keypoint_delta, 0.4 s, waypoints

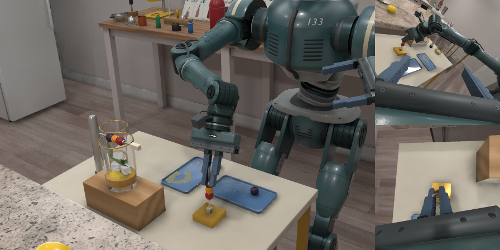R 18 588 898, -21 86 -47, -91 0 40, 9. L 332 416 1027, -98 20 9, 1 -37 93, 110. Base. Camera 695, -2 44 90, 100 6 0

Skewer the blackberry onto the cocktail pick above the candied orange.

R534499546537501493492501499 L499499499501501500501501500 B500500500
